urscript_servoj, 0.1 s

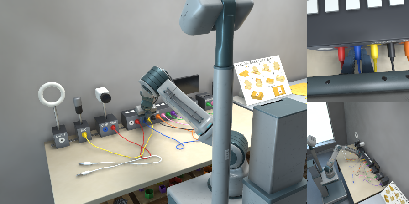R joints -40 49 -49 92 62 32 -37, 721 83 53, 50 1 -86, 1 -100 0, 12. Torso joints 420. Base. Camera -633 593 703, 86 -37 -35, -41 -91 -6
servoj([-0.7026, 0.8471, -0.8513, 1.6113, 1.0851, 0.5595, -0.6438])
rq_move(227)
set_torso([0.420])
set_base([0.000, 0.000, 0.0000])

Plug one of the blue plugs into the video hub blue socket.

servoj([-0.6992, 0.8413, -0.8402, 1.6191, 1.0995, 0.5365, -0.6609])
rq_move(254)
set_base([0.000, 0.000, -0.0005])
